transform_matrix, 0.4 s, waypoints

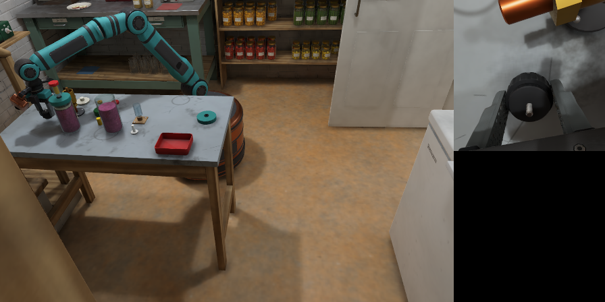R 690 -590 848, -1 0 -100, 12 99 0, 47. Base. Camera 2002 437 1674, -78 -10 -62, -9 99 -6
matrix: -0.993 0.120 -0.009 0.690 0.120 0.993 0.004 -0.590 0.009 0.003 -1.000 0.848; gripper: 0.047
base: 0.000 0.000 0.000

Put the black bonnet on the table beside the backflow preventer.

matrix: -0.993 0.120 -0.007 0.689 0.120 0.993 0.002 -0.590 0.007 0.001 -1.000 0.822; gripper: 0.041
